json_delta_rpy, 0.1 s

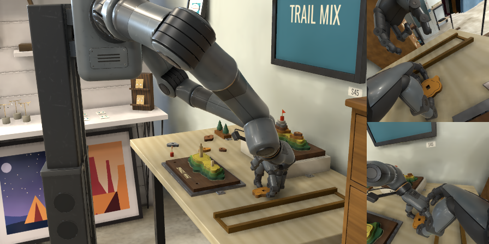R 461 -165 120, -16 65 -74, 97 24 0, 64, tips 17 6 124, 27 87 125, 6 87 125, -13 41 66. L 476 -102 0, -15 -4 -99, -28 96 1, 28, tips 17 -15 109, 27 -77 109, 6 -44 75, -13 -40 67. Base. Camera 112 -1261 566, 10 96 -27, 99 -11 -3

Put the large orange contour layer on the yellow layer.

{"left": {"grip": 0.13, "thumb": {"thumb_x": 0.9, "thumb_y": -0.9, "thumb_z": -0.6}, "index": {"index_x": 1.0, "index_y": 0.9, "index_z": -0.1}}}
